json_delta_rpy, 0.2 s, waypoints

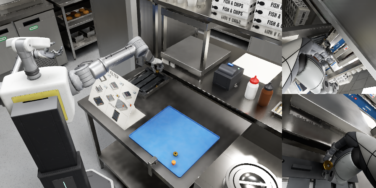R 569 -779 922, 1 1 -100, 18 -98 0, 19, tips 16 33 134, 26 68 135, 6 68 135, -11 44 62. L 701 -58 1210, -7 -78 63, 2 63 78, 50, tips 13 -17 134, 26 -84 135, 7 -84 135, -11 -44 71. Base. Camera -1048 -312 2113, 75 -15 -65, -23 -97 -5

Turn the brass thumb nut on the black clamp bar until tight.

{"right": {"position": {"x": -0.4, "y": -0.5, "z": 1.2}, "rotation": {"roll": -0.3, "pitch": 0.7, "yaw": -24.5}, "grip": 0.04, "thumb": {"thumb_x": 0.0, "thumb_y": 17.1, "thumb_z": -6.0}, "index": {"index_x": -1.7, "index_y": -8.5, "index_z": -2.5}, "middle": {"middle_x": 0.5, "middle_y": -9.3, "middle_z": -3.4}, "ring": {"ring_x": 0.0, "ring_y": 0.6, "ring_z": -0.9}}, "left": {"position": {"x": -0.2, "y": 0.4, "z": -0.2}, "thumb": {"thumb_x": -0.4, "thumb_y": -0.3, "thumb_z": -0.3}, "index": {"index_x": 0.0, "index_y": -0.8, "index_z": 0.0}, "middle": {"middle_x": 0.0, "middle_y": -0.8, "middle_z": 0.0}, "ring": {"ring_x": 0.0, "ring_y": -0.2, "ring_z": -0.3}}, "base": {"forward": -0.1, "left": 0.0, "turn_left": 0.0}}
